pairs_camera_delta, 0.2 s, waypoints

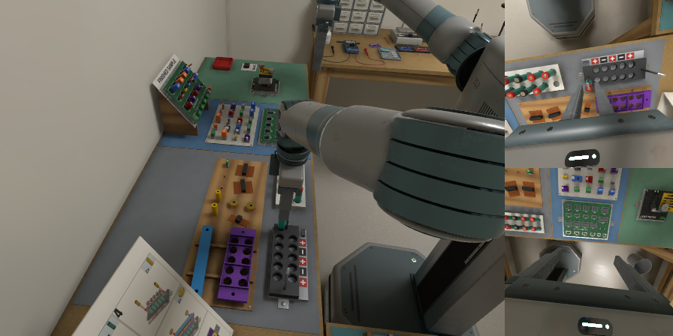R 211 -359 1013, -3 75 67, 18 -65 74, 128. L 77 101 755, -3 74 67, -11 66 -74, 28. Base. Camera 669, 3 -75 -67

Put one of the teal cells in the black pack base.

R: position x=+0 y=+0 z=+0 rotation rx=+0.0 ry=+0.0 rz=+0.0 | L: position x=-1 y=+15 z=+14 rotation rx=+0.1 ry=-0.1 rz=+0.0 | base forward=+0 left=+0 turn_left=+0.0
